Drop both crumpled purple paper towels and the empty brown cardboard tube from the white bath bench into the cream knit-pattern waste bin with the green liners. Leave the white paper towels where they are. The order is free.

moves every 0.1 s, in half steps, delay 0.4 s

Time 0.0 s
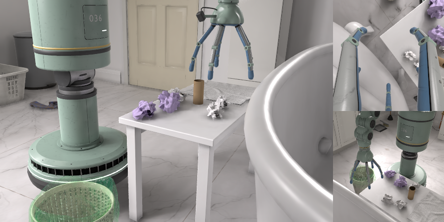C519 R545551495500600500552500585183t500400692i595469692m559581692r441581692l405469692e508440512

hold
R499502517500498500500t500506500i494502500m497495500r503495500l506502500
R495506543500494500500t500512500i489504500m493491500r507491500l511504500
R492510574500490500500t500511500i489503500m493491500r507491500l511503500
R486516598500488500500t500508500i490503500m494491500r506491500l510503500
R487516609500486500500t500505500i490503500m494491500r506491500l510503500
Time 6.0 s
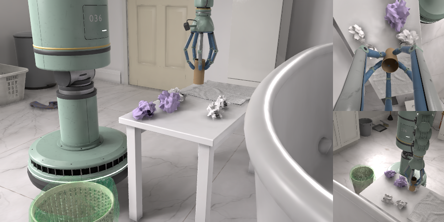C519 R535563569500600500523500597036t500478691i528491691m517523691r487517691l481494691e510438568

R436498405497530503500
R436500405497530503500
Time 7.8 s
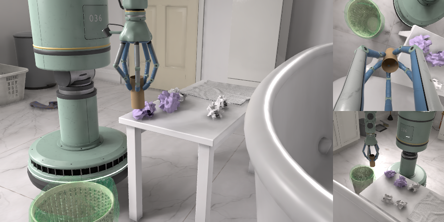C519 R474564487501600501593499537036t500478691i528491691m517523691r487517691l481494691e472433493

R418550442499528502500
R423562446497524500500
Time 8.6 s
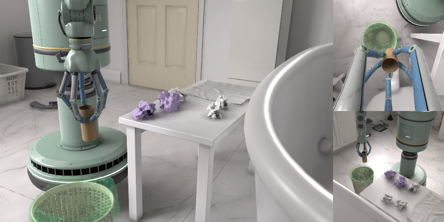C519 R441584464500600502600500501036t500478691i528491691m517523691r487517691l481494691e439454473

R485588493496504502500i484506495r511487494
R490572497i483507495r511487494
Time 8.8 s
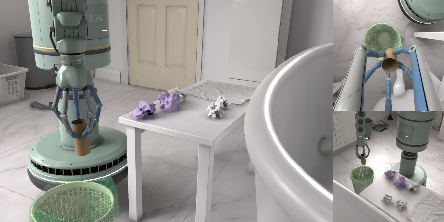C519 R437595461501600502600499496036t500478691i528491691m516523691r487517691l481494691e432465470

R494556500i483507495r511487494
R497530497i484506495r511487494
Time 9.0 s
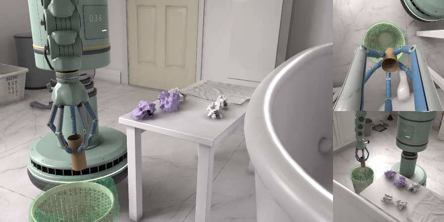C519 R435606459501600502600499493036t500478691i528491691m516523691r487517691l481494691e429476470

R500512503i483507495r511487494
Rt500507498i486506495m492488495r510489495l510504497
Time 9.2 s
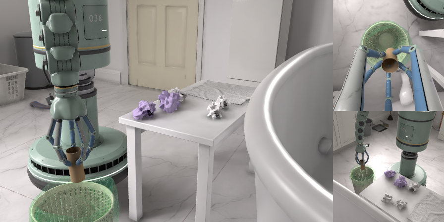C519 R434613459500600502600500492036t500478691i528491691m516523691r487517691l481494691e428484471

R500500500498500499500t500505499i488505497m493490497r508491496l508503498
Ri488505497r508491496
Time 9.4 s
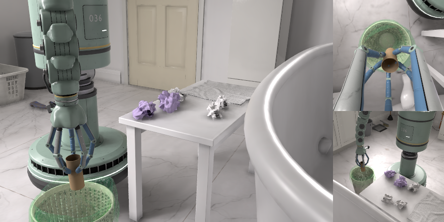C519 R433617458500600501600500492036t500478691i528491691m516523691r487517691l481494691e427487471

Ri488505496m493490496r508491496l508503497
R500500500i488505496r508491496
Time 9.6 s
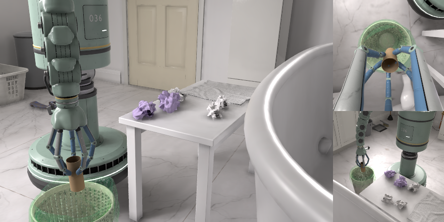C519 R433617459500600501600500492036t500478691i528491691m516523691r487517691l481494691e428488472

R500498500t500503499i494503498m496495498r504495498l504501498
R500496500t500501500i500500501m500500501r500500501l500500501
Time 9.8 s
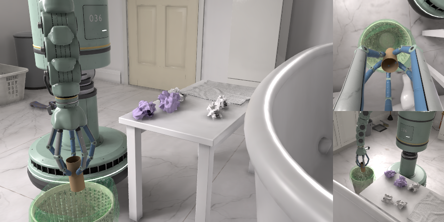C519 R433617459501600500600499492036t500477691i528491691m517523691r487517691l481494692e427488472

R500496500t500499500i501500500m501501500r499501500l499500500
R500498500t500498500i501500500l499500500
Rt500498499i502499499m501501499r499501499l498499499
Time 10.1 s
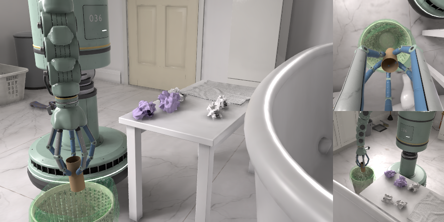C519 R433617459501600500600499492037t500477691i528491691m517523691r487517691l481494691e427488472

Rt500497500i502499500m501502500r499502500l497499500
Rt500491500i507498500m505507500r494508500l488496500
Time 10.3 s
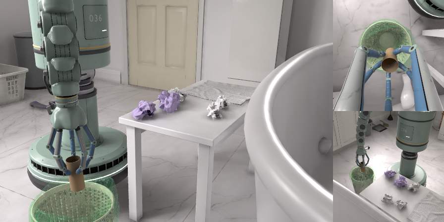C519 R433617458501600500600499492039t500476691i530490692m518524692r487519692l480493692e427487472

Rt500486500i512496500m508511500r491513500l484495500
Rt500484500i515495500m510513500r489515500l482494500
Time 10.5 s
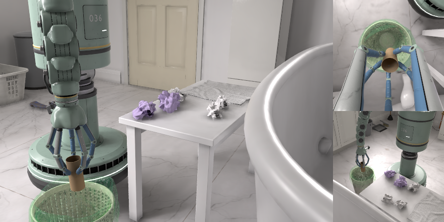C519 R433617458501600500600499492041t500475691i530490692m518525691r486519691l479493692e427487472

Rt500484500i516495500m510514500r489515500l483495500
Rt500484500i516495500m510514500r490514500l484495500
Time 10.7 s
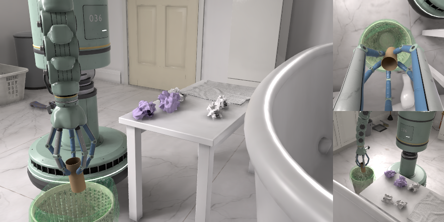C519 R433617458501600500600499492043t500474691i531490691m518525691r486520691l478493691e427487472

Rt500484500i516495500m510514500r490514500l484495500
Rt500484500i516495500m510513500r490514500l484495500
